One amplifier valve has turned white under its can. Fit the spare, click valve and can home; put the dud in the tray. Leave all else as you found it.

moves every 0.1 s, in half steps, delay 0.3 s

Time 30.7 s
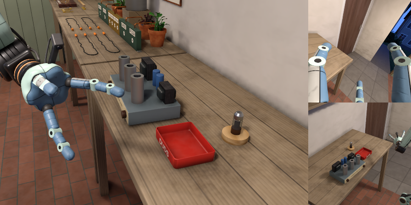C528 R465562355574513435433514427142t500418647i571541647m429541647e390475370

hold
B505500500
B518499500
B533498500
B541498500
B538499500
B524499500
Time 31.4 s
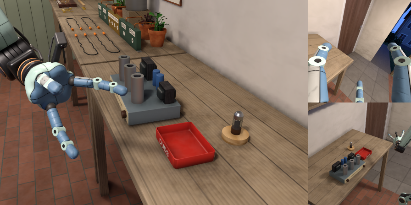C528 R469561357575513435433514427142t500418647i571541647m429541647e393475371

hold
hold
hold
hold
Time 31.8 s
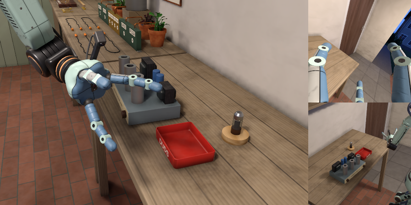C528 R483562363574514434433513427142t500418647i571541647m429541647e407475377

hold
hold
hold
R499502509514504492500t500511500i491495500m509495500
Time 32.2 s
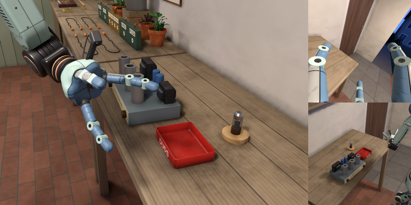C528 R482562362574513435433514427142t500418647i571541647m429541647e406475377

R499502516534510484500t500512500i490494500m510494500
R497504527553518472500t500510499i491495499m509495499
R495506535568524463500t500507499i491495499m509495499
R495508542576530458500t500506500i490494500m510494500
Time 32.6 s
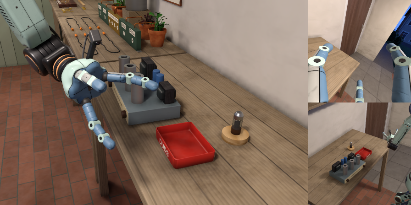C528 R482562363573516434432522430134t500425647i565538647m435538647e406475377

R494506543580534456500t500506500i489494500m511494500
R496506544580538456500t500506500i489494500m511494500
R496506544577540457500t500507500i490494500m510494500
R495508549576542458500t500508500i490494500m510494500
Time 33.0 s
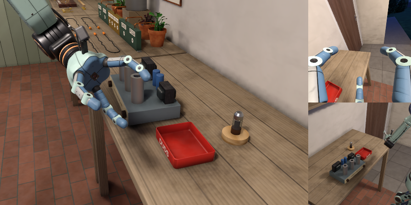C528 R480564371567531432435569467109t500435647i553531647m447531647e404474376

R494508551576544458500t500508500i496497500m504497500
R495506549573548459500t500509500i496497500m504498500
R494504551573552459500t500509500i497498500m503498500
R495506553572554461500t500501500i499500500m501499500
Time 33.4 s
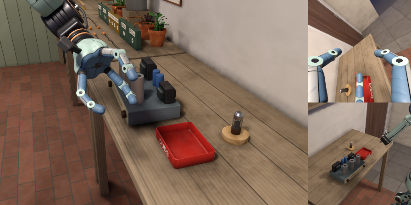C528 R479566381559549436462587531084t500444647i541524647m459524647e402474375

R496506552570556464500t500512498i482490496m518490496
R496504554571558467500t500505500i499500500m501499500
R495502556570560468500t500516497i483490495m517491495
R495502556569562470500t500498501i507504501m493504501
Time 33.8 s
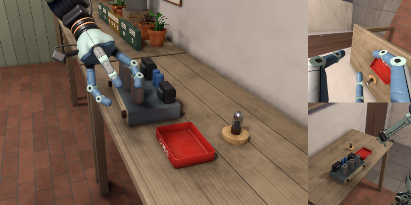C528 R477567393552565444509561579074t500452646i538522647m462522647e401473375

R494502558569564473500t500496501
R495502556567566476500
R497502557565568480500
R498500560566570482500
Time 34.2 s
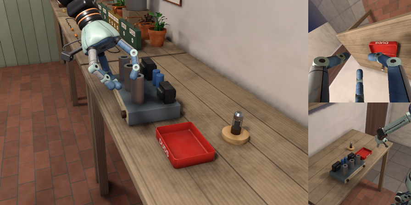C528 R476568406547578459557509582056t500461646i530517645m470517645e400473374

R495500561566572485500
R495498561565572487500
R496498559563572490500
R498496560564572496500
